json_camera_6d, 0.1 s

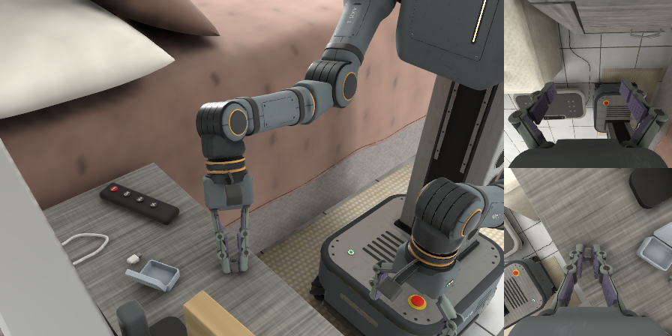R -30 153 787, 8 98 16, -99 10 -12, 14. L 244 241 751, -6 82 56, -63 -47 62, 106. Camera 1301, -1 -79 -61
{"right": {"position": [-0.030, 0.153, 0.787], "rotation": [0.132, 0.150, -0.980, -0.988, 0.097, -0.118], "gripper": 0.014}, "left": {"position": [0.244, 0.241, 0.751], "rotation": [-0.771, 0.319, -0.551, -0.634, -0.468, 0.616], "gripper": 0.106}}

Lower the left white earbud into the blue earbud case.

{"right": {"position": [-0.029, 0.152, 0.787], "rotation": [0.131, 0.151, -0.980, -0.988, 0.098, -0.117], "gripper": 0.009}, "left": {"position": [0.244, 0.241, 0.751], "rotation": [-0.771, 0.320, -0.551, -0.634, -0.468, 0.616], "gripper": 0.106}}
